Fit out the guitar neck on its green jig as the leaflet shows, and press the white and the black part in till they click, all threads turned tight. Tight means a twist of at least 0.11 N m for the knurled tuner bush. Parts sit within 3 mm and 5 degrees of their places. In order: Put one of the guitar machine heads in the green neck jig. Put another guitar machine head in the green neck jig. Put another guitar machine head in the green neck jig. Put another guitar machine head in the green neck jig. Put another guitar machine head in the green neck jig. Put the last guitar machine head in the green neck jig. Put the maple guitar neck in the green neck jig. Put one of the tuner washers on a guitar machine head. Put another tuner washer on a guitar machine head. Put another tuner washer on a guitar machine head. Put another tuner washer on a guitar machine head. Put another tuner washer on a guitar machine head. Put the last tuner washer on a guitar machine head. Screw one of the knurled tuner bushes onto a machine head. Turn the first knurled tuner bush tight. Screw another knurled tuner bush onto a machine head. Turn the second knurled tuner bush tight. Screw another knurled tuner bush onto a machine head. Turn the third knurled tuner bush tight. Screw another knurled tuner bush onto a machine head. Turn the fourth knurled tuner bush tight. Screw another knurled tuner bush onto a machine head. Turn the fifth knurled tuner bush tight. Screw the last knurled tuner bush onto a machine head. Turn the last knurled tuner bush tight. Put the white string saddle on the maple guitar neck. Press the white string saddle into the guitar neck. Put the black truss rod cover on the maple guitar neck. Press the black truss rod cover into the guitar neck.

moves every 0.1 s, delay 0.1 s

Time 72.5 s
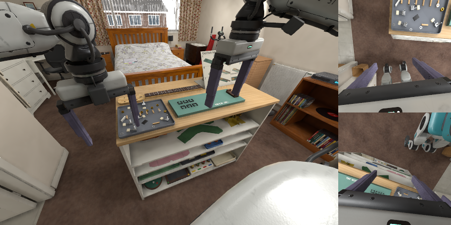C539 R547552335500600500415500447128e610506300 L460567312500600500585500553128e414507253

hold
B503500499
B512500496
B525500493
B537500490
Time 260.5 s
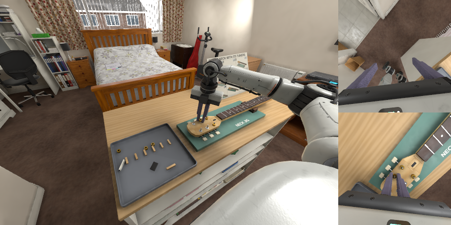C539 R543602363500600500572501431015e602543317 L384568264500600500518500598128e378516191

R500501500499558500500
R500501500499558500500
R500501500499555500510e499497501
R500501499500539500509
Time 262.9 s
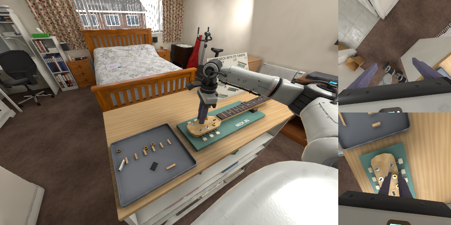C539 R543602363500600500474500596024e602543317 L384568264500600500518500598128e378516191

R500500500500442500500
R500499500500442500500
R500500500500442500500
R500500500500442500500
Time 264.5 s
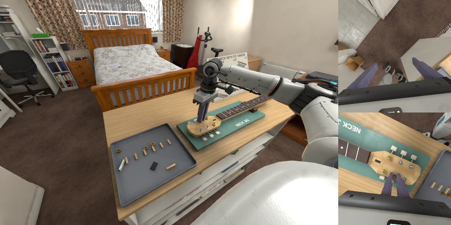C539 R543602363500600500426500433014e602543317 L384568264500600500518500598128e378516191

R500500500500549500500
R500500501500557500500
R500500501500558500500e499497501
R500500501500558500500
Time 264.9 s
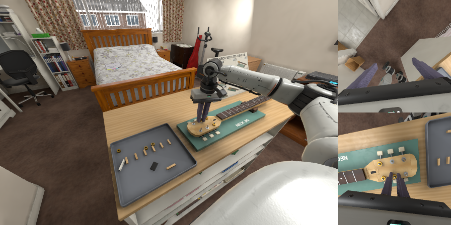C539 R543602363500600500400500506014e602543317 L384568264500600500518500598128e378516191

R501500500500558500500
R501500500500559500500
R501500500500559500500
R501500500500558500500
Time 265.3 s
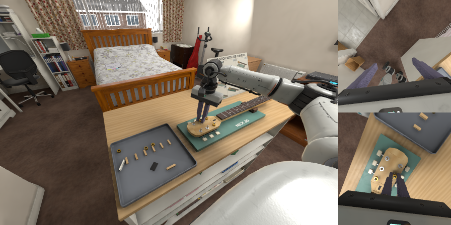C539 R543602363500600500441500581014e602543317 L384569264500600500518500598128e378516191

R501500500500558500500
R501500500500558499500
R501500500499558499500
R501500500500559500500
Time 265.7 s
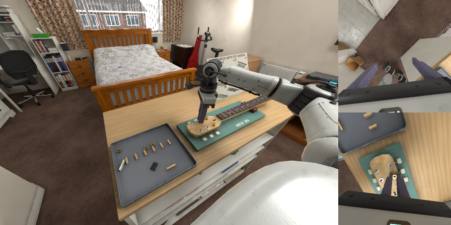C539 R543602363500600500524500597014e602544318 L384569264500600500518500598128e378516191

R501500499500559500500e502497499
R501500499500558500500
R501500499499558500500
R501501499499558500500
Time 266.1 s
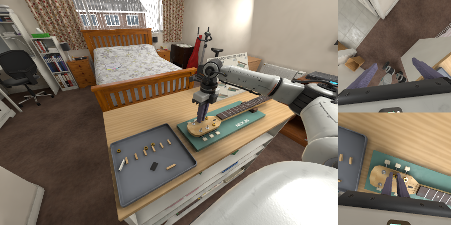C539 R543602363499600500590500543014e602543317 L384568264500600500518500598128e378516191

R501501499499558500500
R500500499500558499500
R500500499499558499500
R500500499499558500500
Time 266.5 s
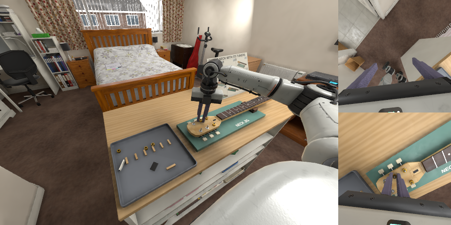C539 R543602363500600500591500458014e602544317 L384568264500600500518500598128e378516191

R500500499500559500500e502497499
R500500499500559500500
R500500499499558500500
R500500500499558500500
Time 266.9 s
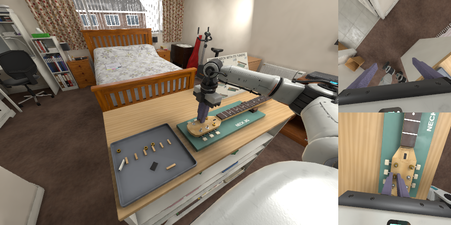C539 R543602363500600500525500403014e602543317 L384568264500600500518500598128e378516191

R499500500500555500510
R499500500500539500500
R500500500
R500500500500484500500
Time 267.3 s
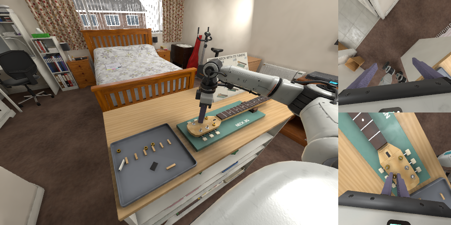C539 R543602363500600500470500405014e602543317 L384568264500600500518500598128e378516191

R500500500500456500500
R500500500500444500500
R500500500500442500500
R500500500500442500500
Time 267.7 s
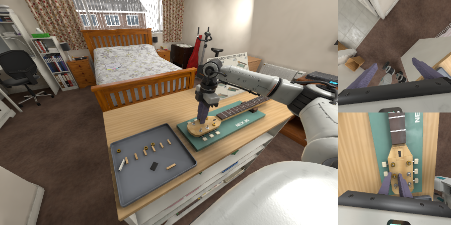C539 R543602363500600500543500410024e602544317 L384568264500600500518500598128e378516191

R500500500500442500500e502497499
R500501500501442500500
R500500500501441500500
R500500500500441500500
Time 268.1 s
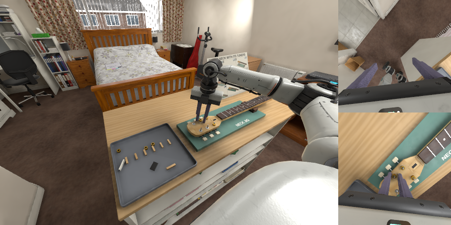C539 R543602363500600500597500475024e602543317 L384568264500600500518500598128e378516191

R500500500500442500500
R500500500500442500500
R500500500500442500500
R500500500500442500500
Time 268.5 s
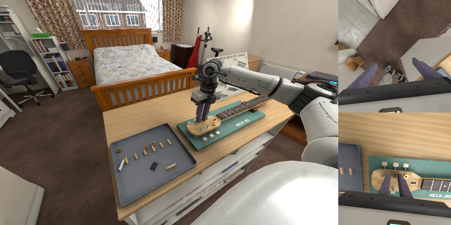C539 R543602363500600500581500559024e602543317 L384568264500600500518500598128e378516191

R500500500500442500500
R500500500500442500500e499496501
R500500500500442500500
R500500500500442500500
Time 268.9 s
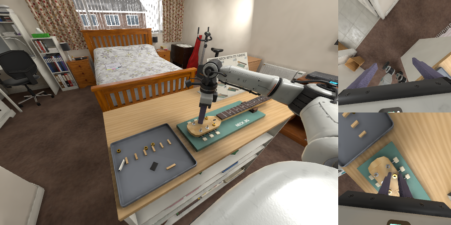C539 R543603363500600500507500600024e602543317 L384569264500600500518500598128e378516191

R500500500500442500500
R500500500500442500500
R500500500500441500500
R500500500500441500500
